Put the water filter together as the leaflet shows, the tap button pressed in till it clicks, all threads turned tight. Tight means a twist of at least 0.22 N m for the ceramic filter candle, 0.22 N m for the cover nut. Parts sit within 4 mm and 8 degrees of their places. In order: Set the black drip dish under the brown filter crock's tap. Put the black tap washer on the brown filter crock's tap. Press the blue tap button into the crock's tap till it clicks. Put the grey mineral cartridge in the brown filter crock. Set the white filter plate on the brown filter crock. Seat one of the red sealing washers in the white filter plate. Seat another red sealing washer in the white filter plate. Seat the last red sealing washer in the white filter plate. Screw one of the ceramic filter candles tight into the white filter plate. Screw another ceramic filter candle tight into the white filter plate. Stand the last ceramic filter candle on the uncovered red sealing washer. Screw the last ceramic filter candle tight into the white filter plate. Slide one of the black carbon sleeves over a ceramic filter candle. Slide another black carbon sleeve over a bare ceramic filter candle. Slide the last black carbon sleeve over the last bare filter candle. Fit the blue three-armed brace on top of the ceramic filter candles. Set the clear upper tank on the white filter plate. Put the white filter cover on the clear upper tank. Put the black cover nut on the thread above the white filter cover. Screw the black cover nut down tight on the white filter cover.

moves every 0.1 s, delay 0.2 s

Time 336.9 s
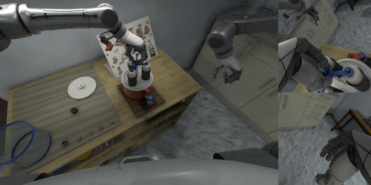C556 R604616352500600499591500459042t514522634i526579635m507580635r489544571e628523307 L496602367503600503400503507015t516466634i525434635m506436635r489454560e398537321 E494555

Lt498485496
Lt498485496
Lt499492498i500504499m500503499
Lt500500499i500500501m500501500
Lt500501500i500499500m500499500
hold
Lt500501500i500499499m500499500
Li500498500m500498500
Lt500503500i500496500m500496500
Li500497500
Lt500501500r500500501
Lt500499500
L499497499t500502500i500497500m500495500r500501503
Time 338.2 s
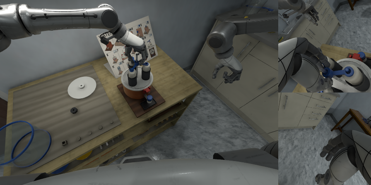C556 R604616352500600499591500459042t514522634i526579635m507580635r489544571e628523307 L496602367503600503400503507025t515471634i526429635m506431635r489454561e398537321 E494555

L499493499t499503500i500495500m500494500r500501506
L498485498r500502507
L499476498r500501506e501488499
L497469498r500501504e500485498
L493466497e497484496
L492473496t500501500r500500502e496488496
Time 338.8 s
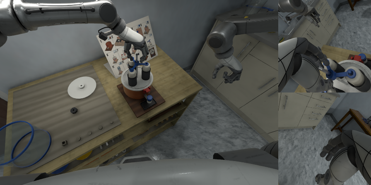C556 R604616352500600499591500459042t514522634i526579635m507580635r489544571e628523307 L496596367503600504400503507032t515473634i526425635m506425635r489456568e398534320 E494555

L495487497r500500501e499497499
Le501503501
hold
hold
hold
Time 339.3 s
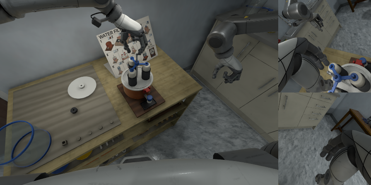C556 R604616352500600499591500459042t514522634i526579635m507580635r489544571e628523307 L494585366503600503400503507033t515474634i526424635m506425635r489456571e396528319 E494556

hold
L499498498
hold
hold
hold
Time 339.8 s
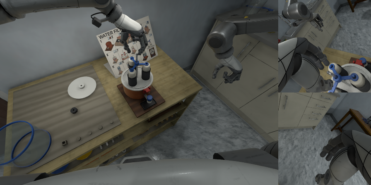C556 R604616352500600499591500459042t514522634i526579635m507580635r489544571e628523307 L494585366503600503400503507033t515474634i526424635m506425635r489456571e396529319 E494556

Lt500501501i500498501m500499500
Lt498509502i500489503m500494501r500501505
Lt496521502i500476502m500482502r499500526
Lt495529500i499473500m500476502r498471554
Lt496527497i499476497m500472499r498441553
Li499486497m500479498r500440532
Lr501462507
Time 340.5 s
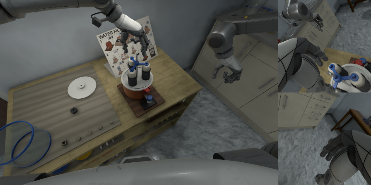C556 R604616352500600499591500459042t514522634i526579635m507580635r489544571e628523307 L494585366503600503400503507073t511494636i526402638m507408637r488455601e396528319 E494556

Lr501483498
Lr501489498
L490496496500500499500t501494501i500506501m500504500r500502499
L474490491500501498500t501490501i500509501m500507500r500509500e480497488
L457491486500501497500t502488501i500511501m500510500r500512500
